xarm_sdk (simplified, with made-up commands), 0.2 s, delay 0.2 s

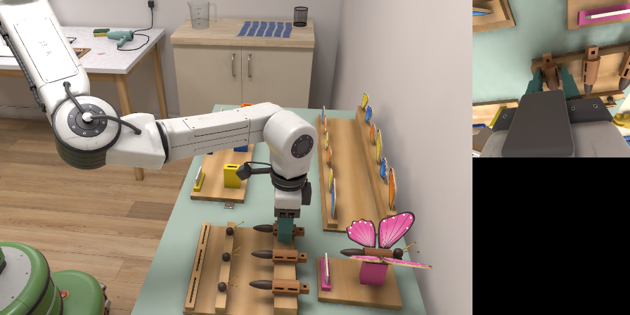R 840 -163 50, 0 0 -100, -7 -100 0, 40. Base. Camera 759 -765 638, -2 83 -56, 100 2 -2
arm.set_servo_cartesian([840.1, -162.6, 49.6, 180.0, 0.2, -3.7])
arm.set_gripper_position(359)
base.move(0.0, 0.0, 0.0)

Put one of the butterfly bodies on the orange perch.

arm.set_servo_cartesian([840.4, -162.8, 49.4, 180.0, 0.1, -3.7])
arm.set_gripper_position(0)
